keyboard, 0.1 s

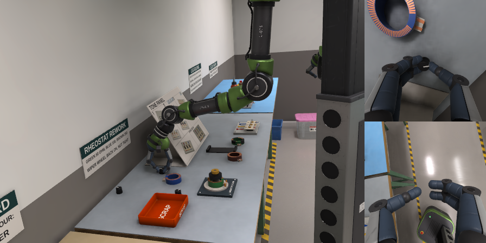R 725 342 1833, 13 86 49, 93 7 -36, 13, tips 0 -16 130, 12 14 131, -12 14 130. L -136 552 1253, 0 100 0, -100 0 0, 9, tips 0 13 143, 12 -14 146, -12 -12 146. Base. Camera 572, -2 28 96, 100 9 0

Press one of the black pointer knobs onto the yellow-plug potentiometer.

L> d1 r6 s1 x9
